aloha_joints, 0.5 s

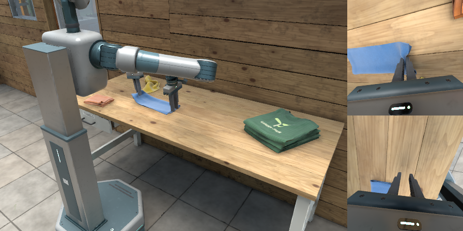R joints 75 62 -99 130 64 -76 -18, 452 -304 892, 9 0 -100, -100 -1 -9, 28. L joints 79 32 -105 103 80 -62 71, 561 96 856, -1 -19 -98, 2 98 -19, 8. Torso joints 783. Base. Camera -759 -1212 1648, 70 53 -47, 59 -81 -3
[1.387, 0.566, -1.829, 1.799, 1.391, -1.083, 1.242, 0.06, 1.304, 1.082, -1.728, 2.276, 1.123, -1.331, -0.314, 0.22, 0.783, 0.000, 0.000, 0.000]

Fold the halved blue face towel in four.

[1.404, 0.775, -1.850, 1.879, 1.391, -1.101, 1.118, 0.03, 1.304, 1.081, -1.729, 2.275, 1.123, -1.332, -0.314, 0.22, 0.783, 0.000, 0.000, 0.000]
